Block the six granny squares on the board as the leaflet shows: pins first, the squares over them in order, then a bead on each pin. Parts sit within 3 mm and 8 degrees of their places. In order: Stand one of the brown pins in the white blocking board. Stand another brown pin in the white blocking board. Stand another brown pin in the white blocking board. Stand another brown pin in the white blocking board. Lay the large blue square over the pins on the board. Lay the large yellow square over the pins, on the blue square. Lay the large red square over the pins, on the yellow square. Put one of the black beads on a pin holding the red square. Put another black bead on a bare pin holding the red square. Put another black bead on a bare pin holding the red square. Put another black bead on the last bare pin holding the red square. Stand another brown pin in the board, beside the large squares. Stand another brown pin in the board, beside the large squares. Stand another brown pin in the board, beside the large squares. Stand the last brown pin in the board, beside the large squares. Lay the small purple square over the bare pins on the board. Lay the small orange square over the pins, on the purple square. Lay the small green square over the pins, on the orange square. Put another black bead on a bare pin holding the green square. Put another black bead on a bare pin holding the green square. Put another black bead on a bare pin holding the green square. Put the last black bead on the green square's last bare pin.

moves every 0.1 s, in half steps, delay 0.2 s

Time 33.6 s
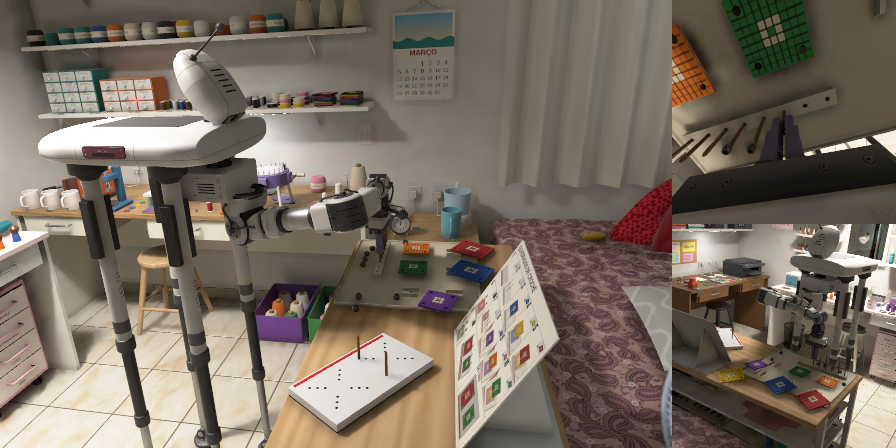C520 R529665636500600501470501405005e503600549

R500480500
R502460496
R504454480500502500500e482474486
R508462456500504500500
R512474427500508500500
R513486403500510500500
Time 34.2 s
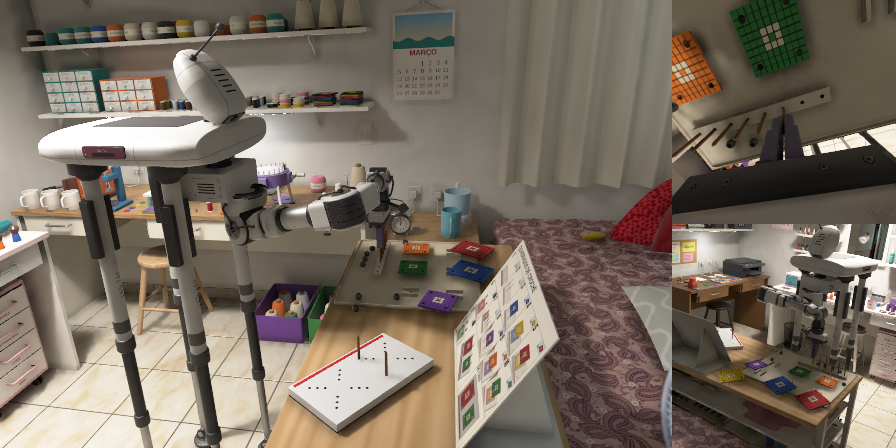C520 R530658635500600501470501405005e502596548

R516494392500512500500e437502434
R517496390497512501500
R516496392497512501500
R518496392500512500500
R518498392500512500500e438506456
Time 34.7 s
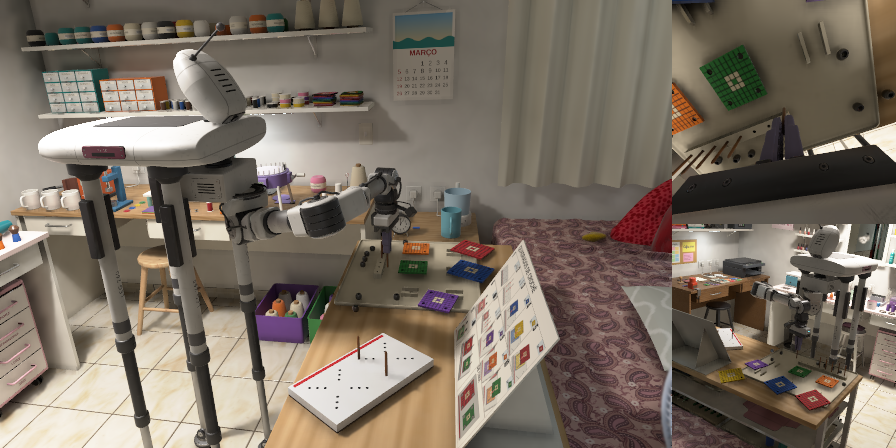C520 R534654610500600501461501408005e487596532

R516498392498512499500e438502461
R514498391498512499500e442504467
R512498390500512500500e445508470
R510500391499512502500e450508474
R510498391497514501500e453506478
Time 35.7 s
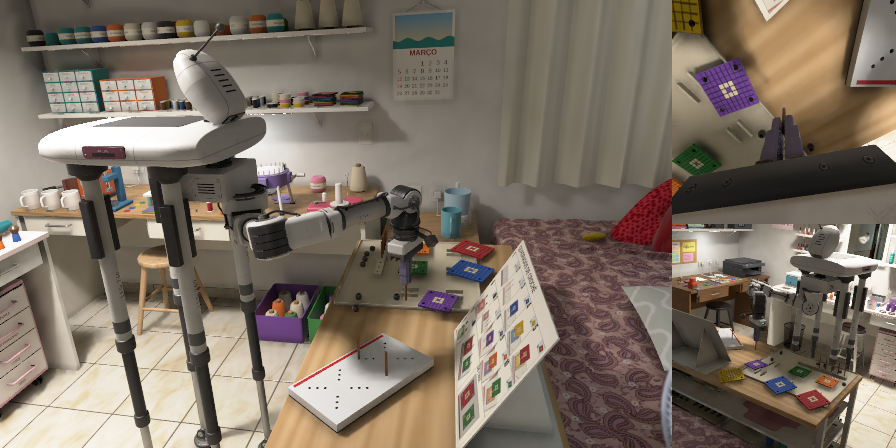C520 R541653553500600500442500419005e458600514

R492498390498514499500
R492498390498512499500
R490500391500512500500
R489504393499512502500e486504496
R489508398497512501500e490500498
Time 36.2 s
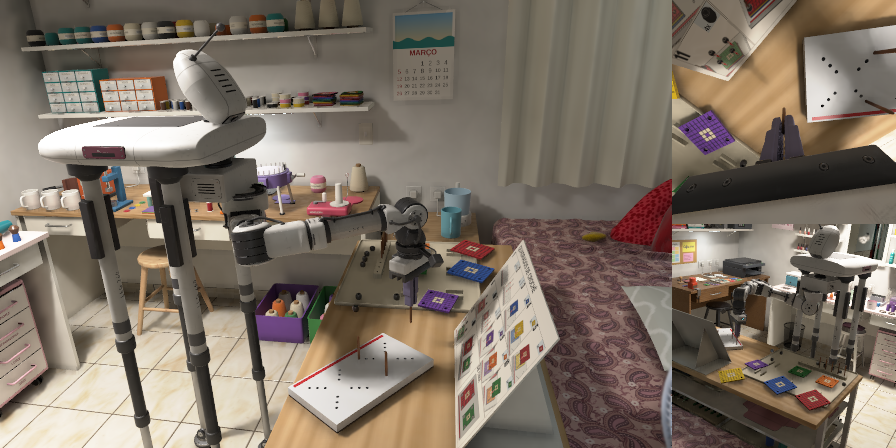C520 R540653524500600500432501426005e450603511

R493514419498510499500e494506498
R496518444498508499500
R499512471
R499504491
hold
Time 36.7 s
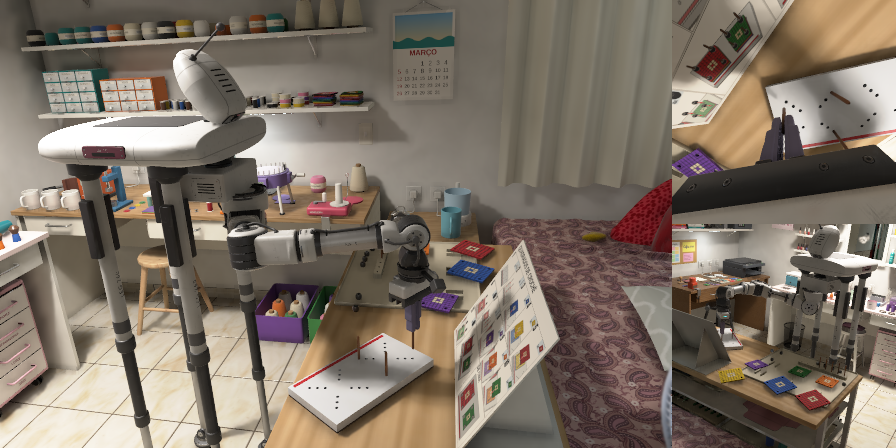C520 R538655500500600500426500433005e448605510

hold
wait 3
R500510504
R499520506503500499500
R498522504
R499520502
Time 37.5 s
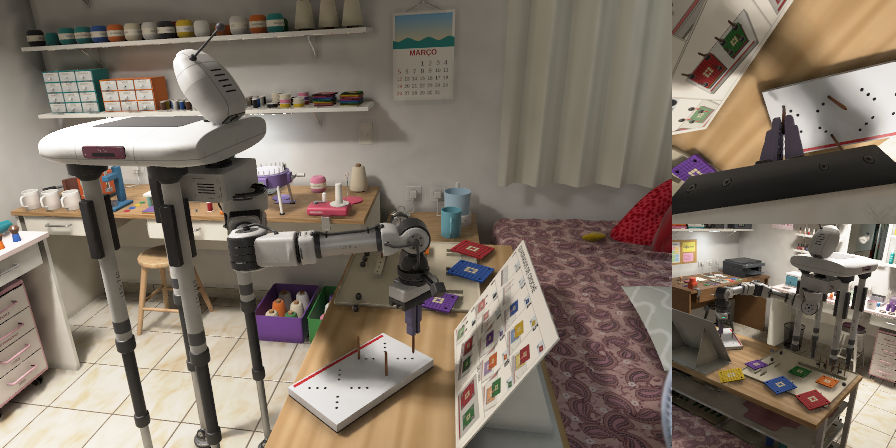C520 R538657499500600500425500433005e447606510

R499518502
R499518502
R500520500
R500522500
R500514500
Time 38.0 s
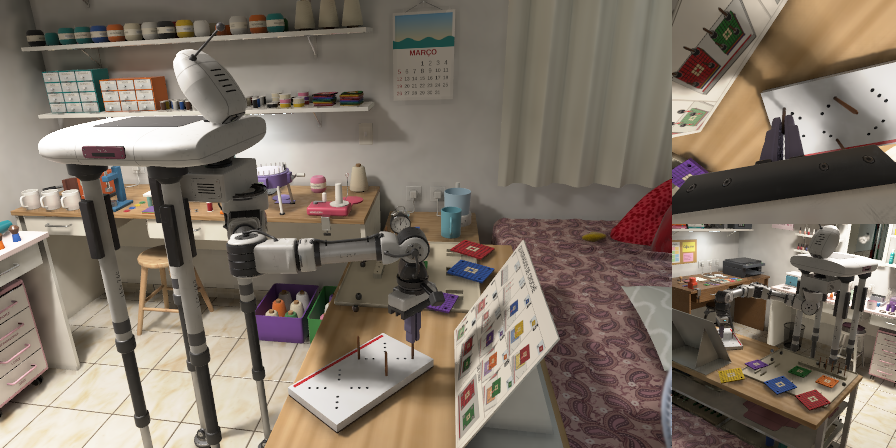C520 R537662500500600500425501433005e447609509

hold
hold
R500500500500500500515
hold
hold
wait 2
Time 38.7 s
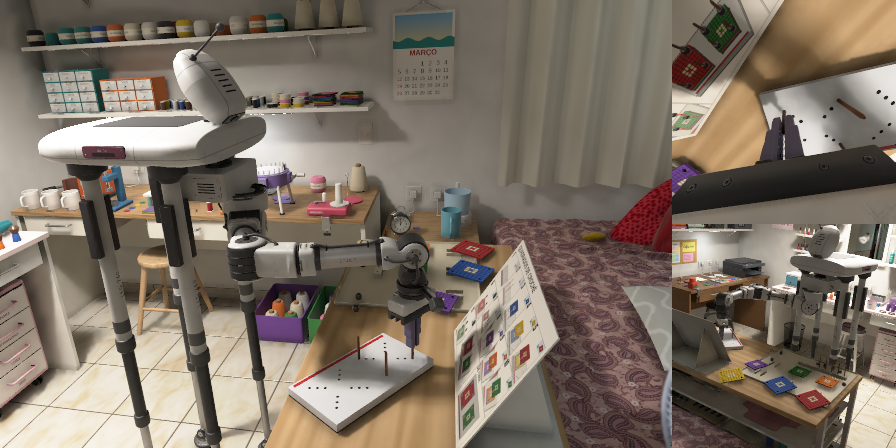C520 R537665500500600501425501433005e447610509

hold
hold
hold
R500476500e501482503
R500454504e500470504
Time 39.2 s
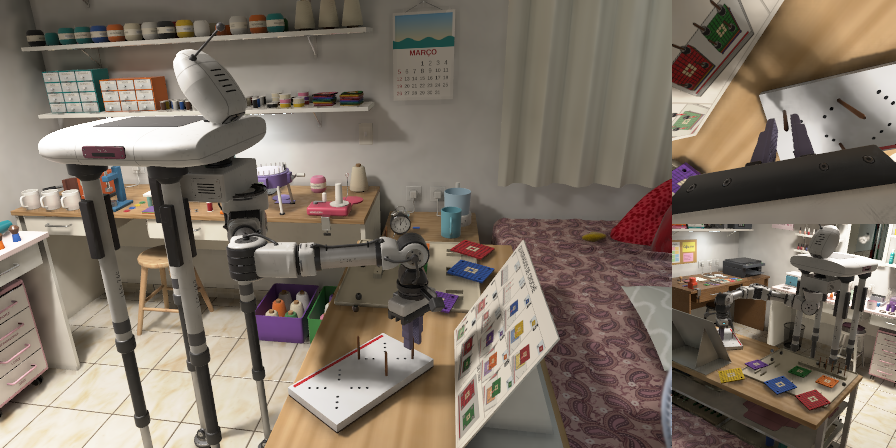C520 R537665500500600501425501433020e447610509

R499444532500496500500e496468505
R499450565500494500504e494472504
R498464591500490500500e498478504
R496476605500488500500e498482504
R496486611502488501500e505486504
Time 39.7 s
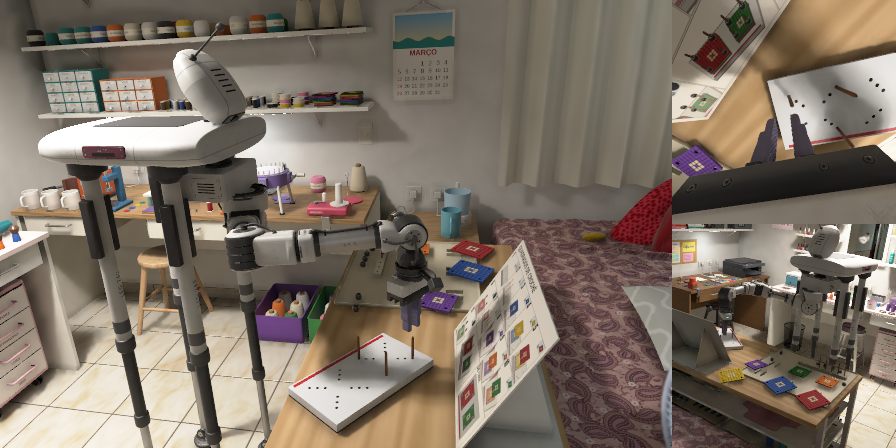C520 R537655507501600500427501432020e446604510

R496490611502488501500e513488505
R497492614502488501500e521490507
R497494614502488501500e527492507
R497496614500488500500e533490510
R497498614500488500500e538490512
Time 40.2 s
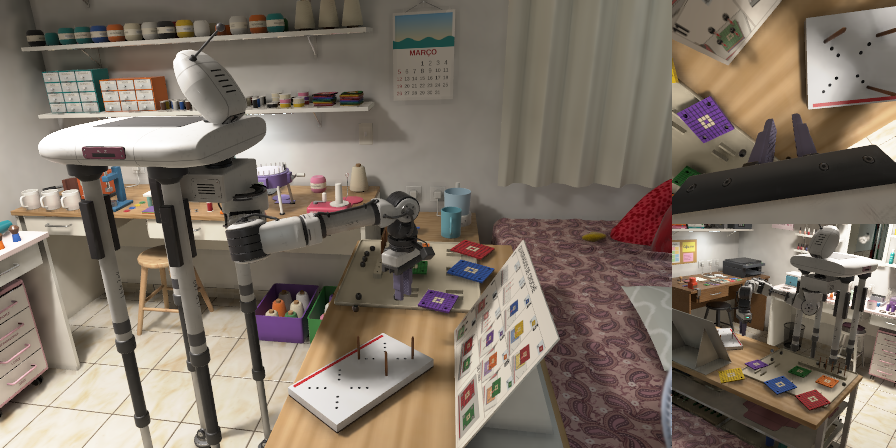C520 R536650535500600500435501424024e448600511

R497498614502488501500e544490514
R498498612502488501500e549488519
R496500611502488501500e553488523
R497500614502488501500e559492525
R498498612501486498500e563490531
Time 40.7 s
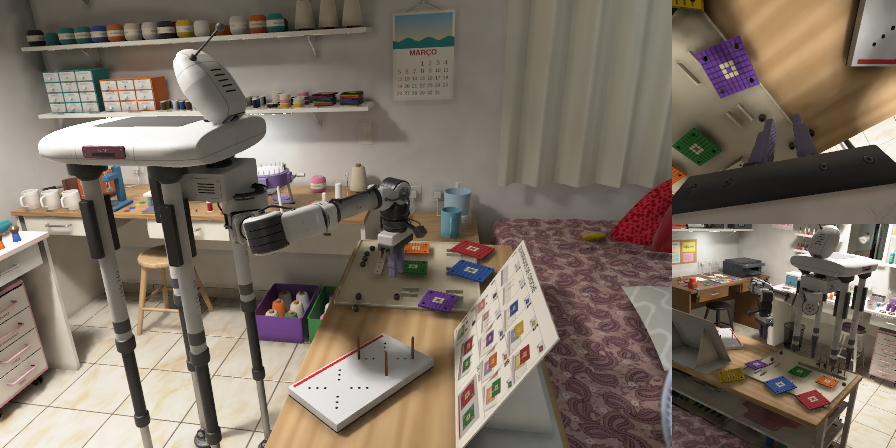C520 R535650565500600500443500418024e459597515

R498500612501486498500e567488537
R495502613500488500500e571488543
R495502613502488501500e572488550
R498502612502488501500e572490557
R498502612500488500500e572492561
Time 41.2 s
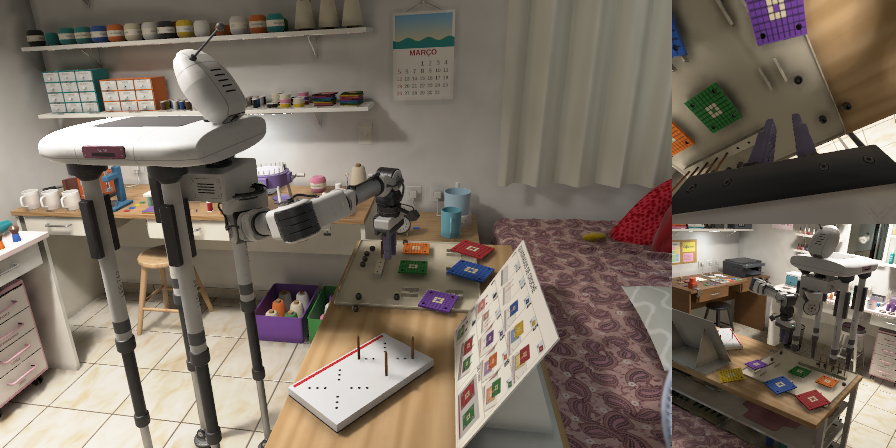C520 R533650595500600500453500412024e476594524

R498502612500488500500e571492567
R496504611502488501500e567494572
R496506611503488499500e564496579
R498508608501488498500e559500580
R497512588500490500500e547502568
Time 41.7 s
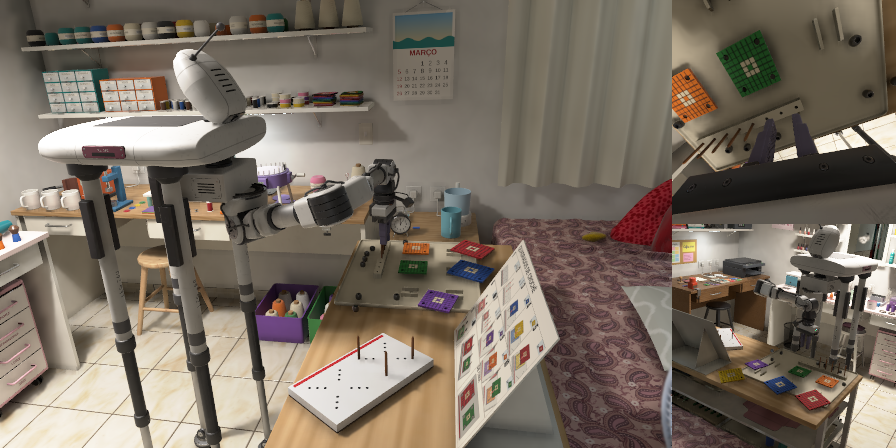C520 R532650625500600500463500407024e495591542

R497514562500494500500
R499510532
R500502511503498499500
hold
hold
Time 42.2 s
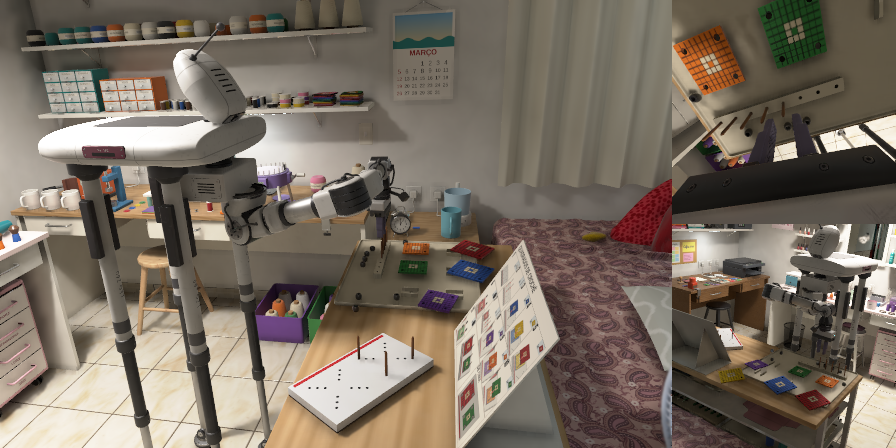C520 R531653645500600500470500405024e506592558

hold
hold
hold
R500518500498500499490
R500536500
R500544500
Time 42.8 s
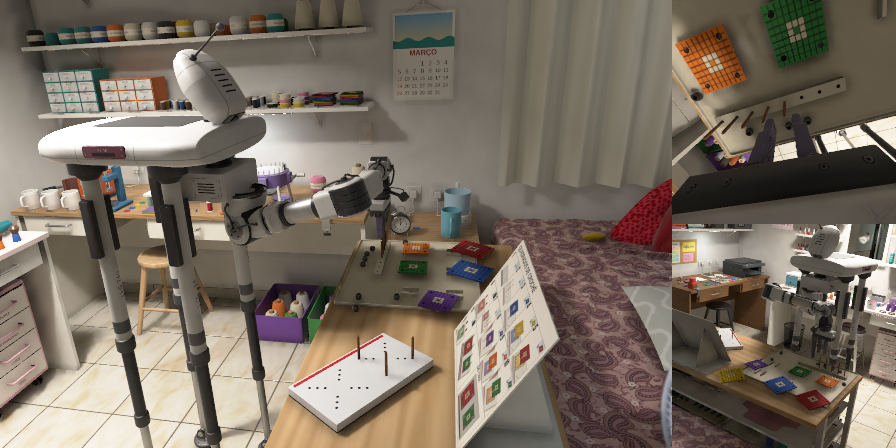C520 R531653645500600501471501404024e506592557

R500540500
R500536500500502500500
R498530499e503506503
R500516500
R500504500
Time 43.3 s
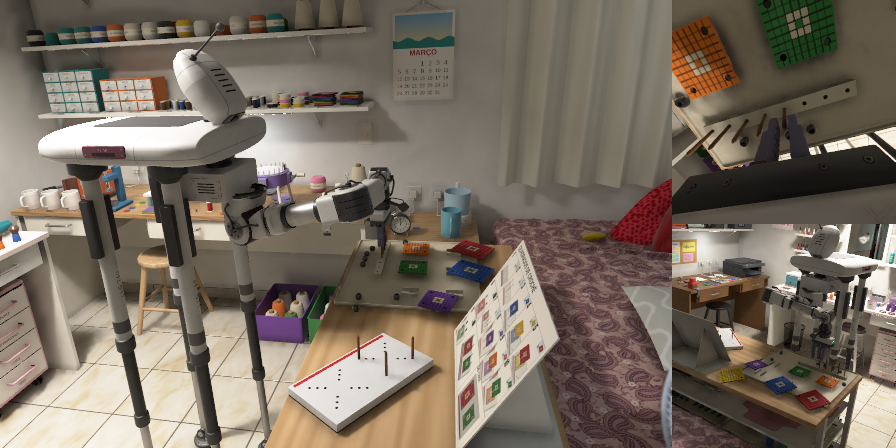C520 R531663645500600500470500405014e508597557

hold
R500500500500500500486
hold
hold
hold
hold
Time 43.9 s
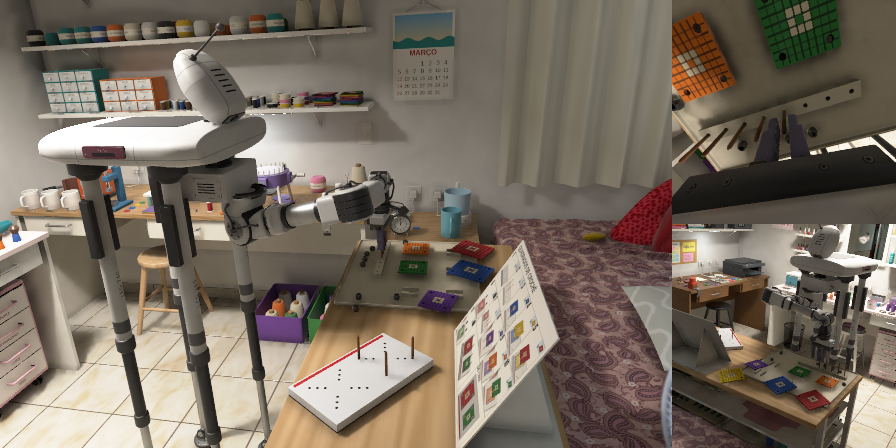C520 R531665645500600500470500405014e508597558

hold
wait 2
R501480498
R500460496
R501454477500502500500
R502462451499506502500
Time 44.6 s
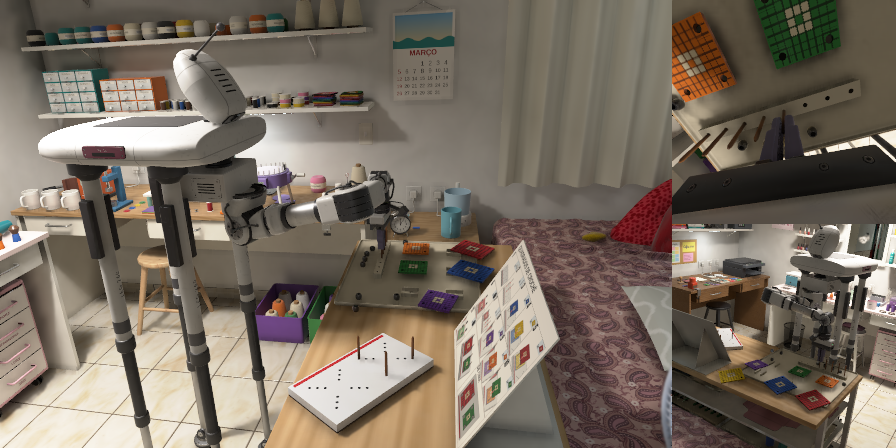C520 R531664645500600500470500405005e507596557

R503474421499510502500e456484440
R504486399500512500500
R504492389500512500500
R505496387500512500500
R507498388497514501500e431502432
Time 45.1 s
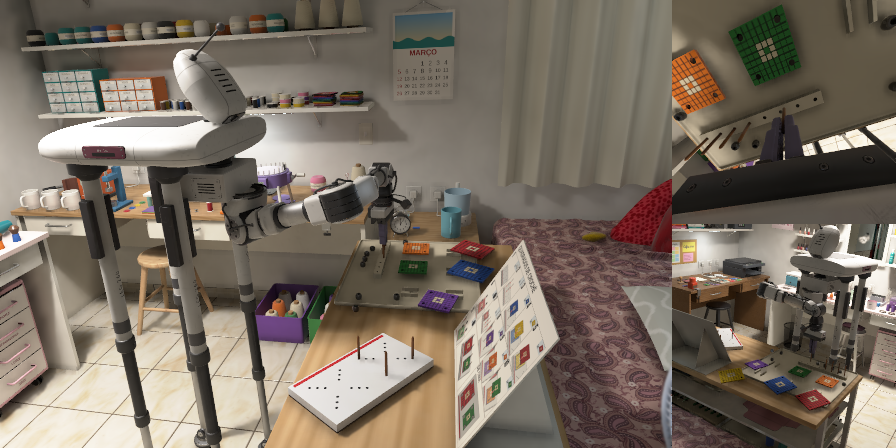C520 R532655630500600500464500407005e498592545

R507498388497514501500e428498439
R505496387497514501500e427502443
R500498387500512500500e425508446
R499498386500512500500e425508453
R498498388500514500500e427510458
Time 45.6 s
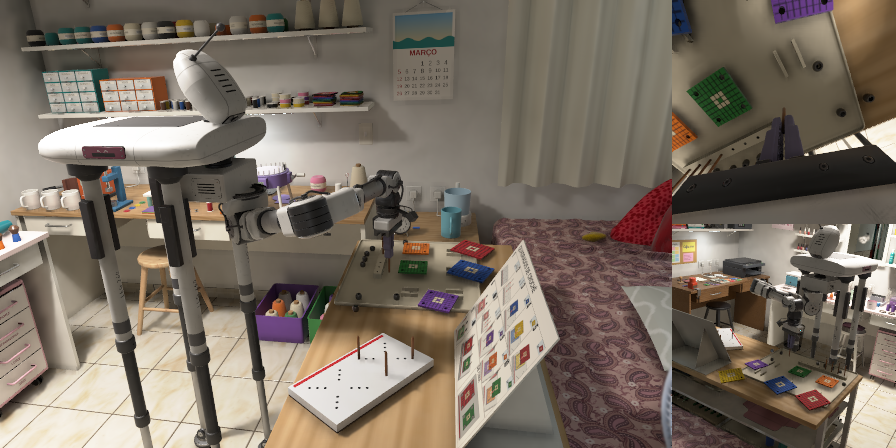C520 R534654600500600500453500412005e480594527

R496498387498514499500e428506465
R493498388497514501500
R487498388499514502500
R485498387500514500500
R483498388500514500500e432504482
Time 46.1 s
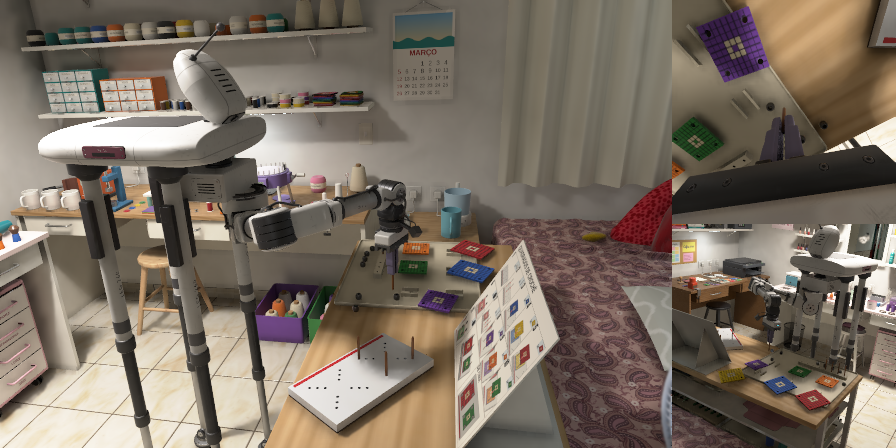C520 R533653570500600500443500418005e460596516

R480498389497514501500
R477498390497514501500
R475500391500514500500e444510489
R475504391500514500500e449506493
R475508396498512499500e457508495
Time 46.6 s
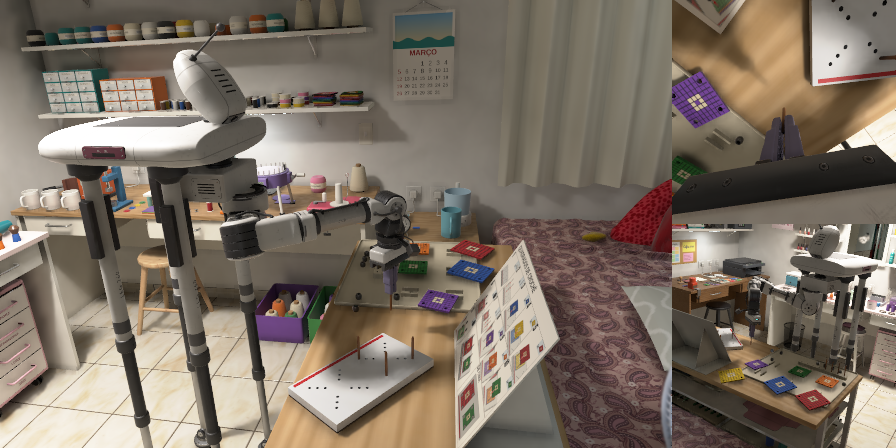C520 R528653540500600500433500426005e443599511

R482514416498510499500e469512496
R488518443500506500500
R495514472
R498504490
hold
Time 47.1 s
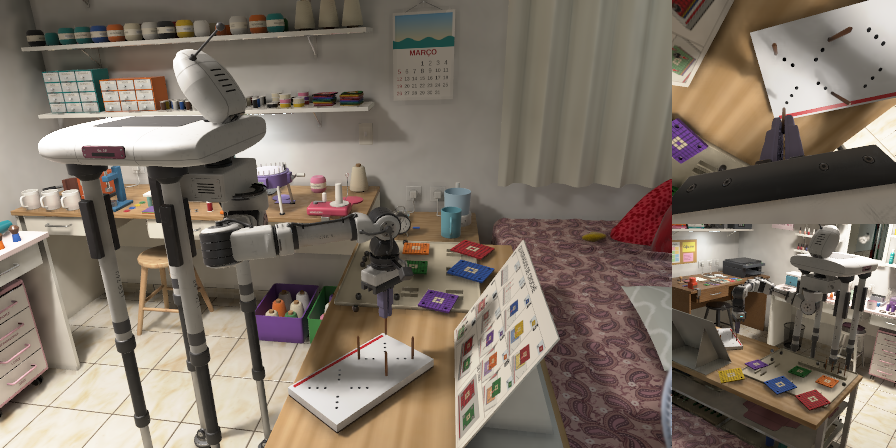C520 R523656517500600500426500433005e433602509

R500500500498502499500
R500500500
hold
hold
hold
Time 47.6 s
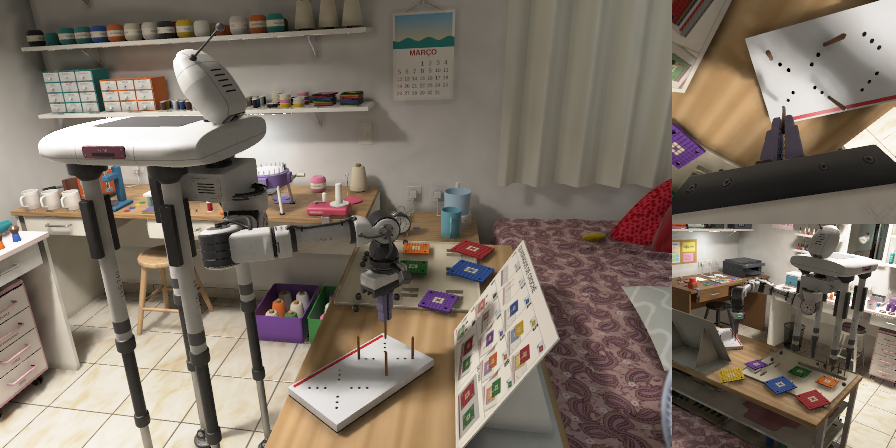C520 R523656515500600499425500434005e432603509

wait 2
R498510504502500501500
R498520506504500502500
R499522506
R500518504
R499518502
R498520499
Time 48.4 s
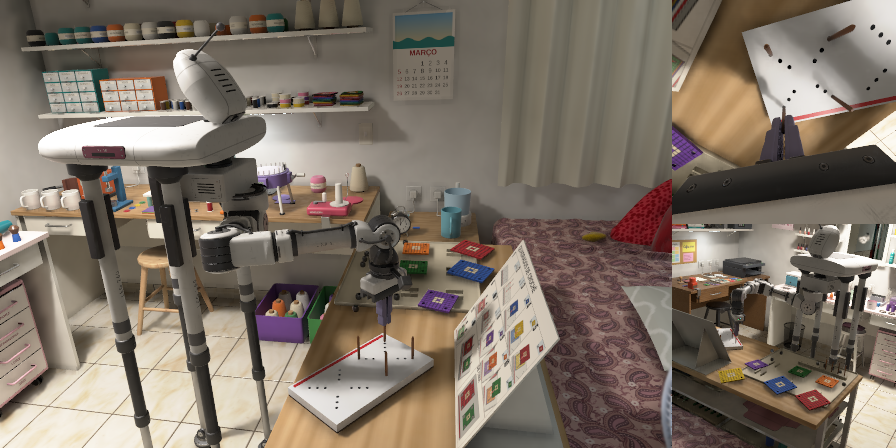C520 R523660517499600501425500434005e432605509

R499520497
R500520500
R500514500
hold
hold
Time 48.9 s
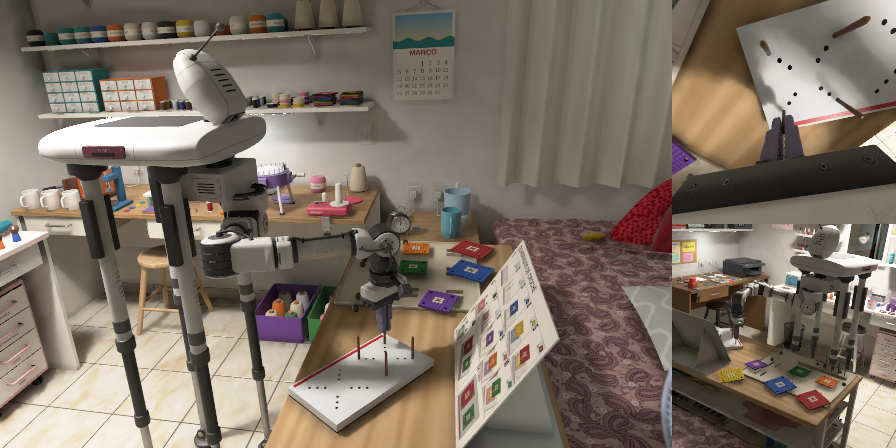C520 R523665517499600501425500434005e432607508

R500500500500500500515
hold
hold
hold
hold
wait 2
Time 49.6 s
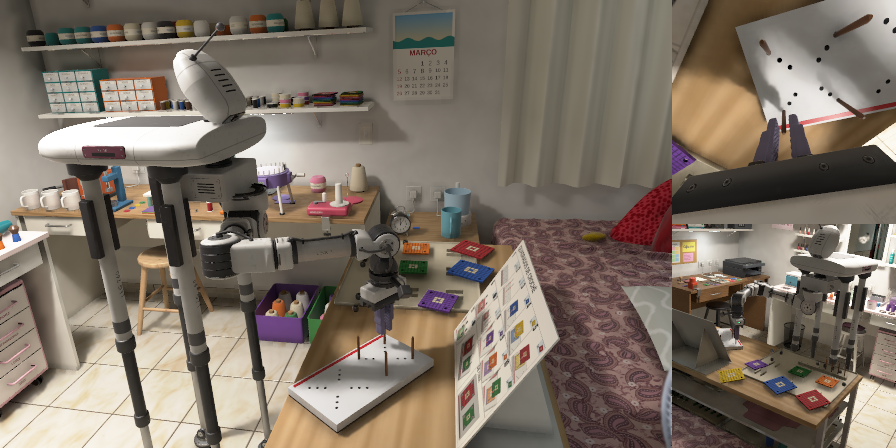C520 R522665516499600501425500434020e432608508

hold
R500476500e503480503
R504452506500498500500e504468506
R518446529494488499500e523464508
R532458557487478501496e542466509
R541476576480470500500e556470511
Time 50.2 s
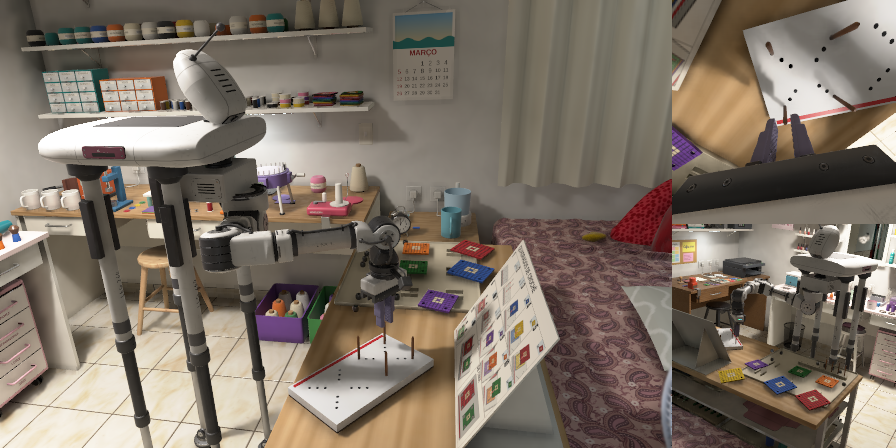C520 R523658518500600501426500433020e432604509

R545490582480466500500e564474514
R547500583481466498506e571478517
R545504582479466498500e570482519
R544504580479466498500e572480524
R545504578478466500500e576478530
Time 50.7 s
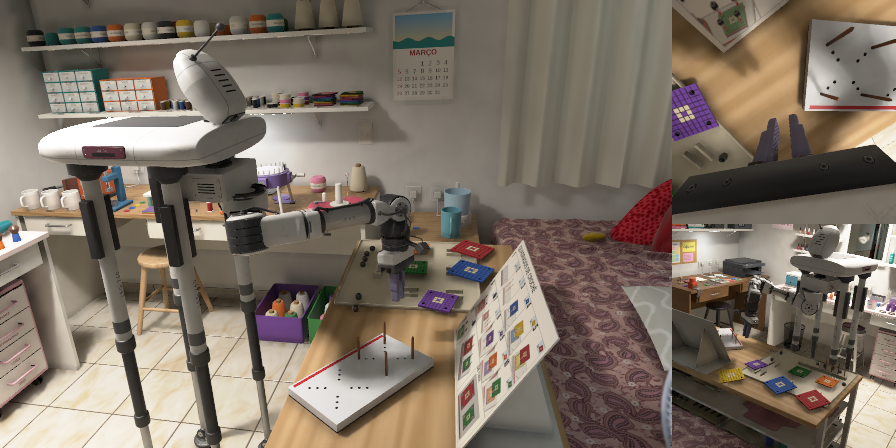C520 R534654538502599484448487416016e447597512

R544506575478464500500e575484532
R544508575478464500500e576486537
R542508575481466498500e572488540
R542506575481466498500e571488543
R542508575478466500500e570492545
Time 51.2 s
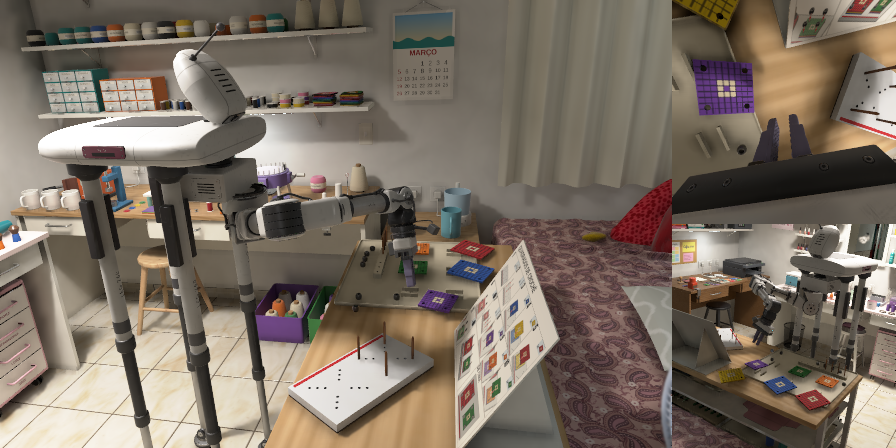C520 R546656558511594466476470408016e467592520

R544508575478466500500e571492552
R545510573478466500500e566494554
R543508573479466498500e563496557
R542508575481464498500e558498557
R543508577480464500500e557498561
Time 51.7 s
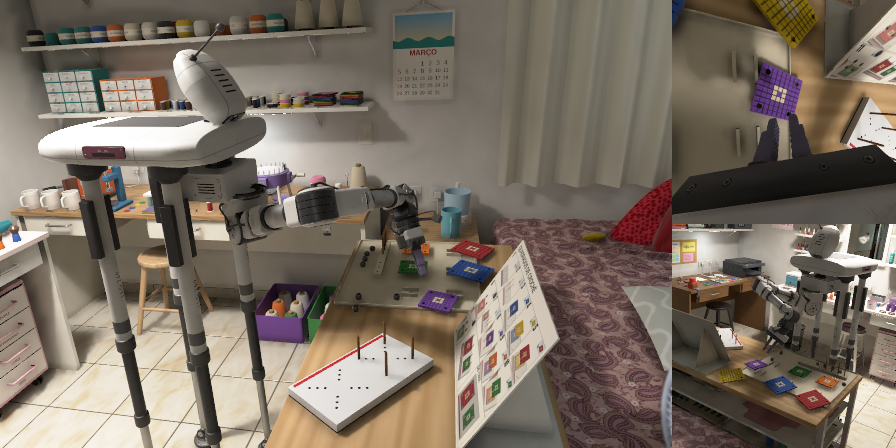C520 R557658578524586454504452412016e486590533

R545510578478466500500e558502568
R546510581479466498500e554504571
R546510581479466498500e549508569
R545510582478466500500e546510572
R546512585478464500500e542510575
